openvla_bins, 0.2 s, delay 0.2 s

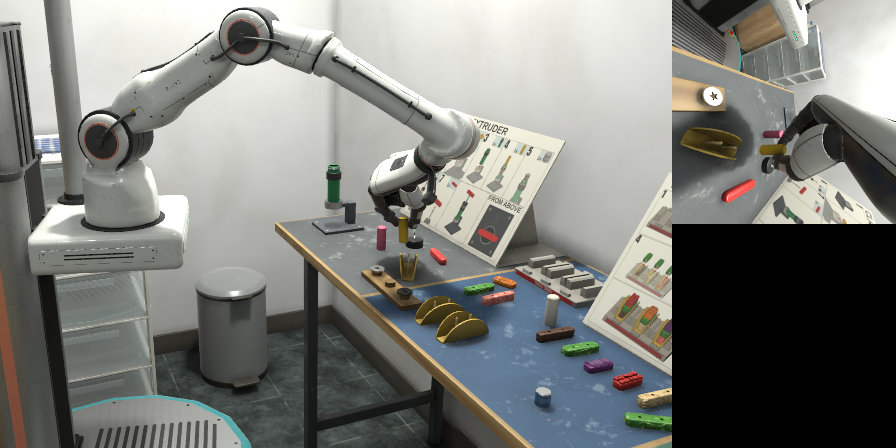R 146 -8 1494, 24 62 75, -89 -16 42, 4, tips 22 48 176, 23 83 178, 9 62 93, -14 58 83, -30 58 75. Base. Camera 549, 1 -95 -32

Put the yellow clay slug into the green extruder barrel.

128 124 127 128 128 128 0 128 128 128 128 128 128 128 129 127 128 129 128 128 129 127 128 128 128
